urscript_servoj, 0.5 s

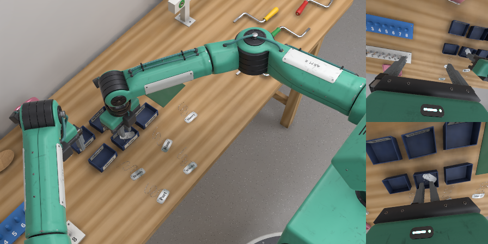R joints 84 2 -90 60 84 -87 58, 687 58 874, 0 -1 -100, 0 -100 1, 14. L joints 90 40 -81 82 -91 99 -138, 679 268 1003, 0 0 -100, 0 -100 0, 110. Torso joints 593. Camera 116 483 2043, 33 -40 -85, -78 -63 0
servoj([1.4599, 0.0349, -1.5682, 1.0400, 1.4692, -1.5170, 1.0050]) # right
rq_move(222) # right
servoj([1.5719, 0.7050, -1.4102, 1.4345, -1.5946, 1.7293, -2.4144]) # left
rq_move(0) # left
set_torso([0.593])

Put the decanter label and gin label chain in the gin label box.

servoj([1.5802, 0.0380, -1.5155, 1.0555, 1.5460, -1.6280, 1.0131]) # right
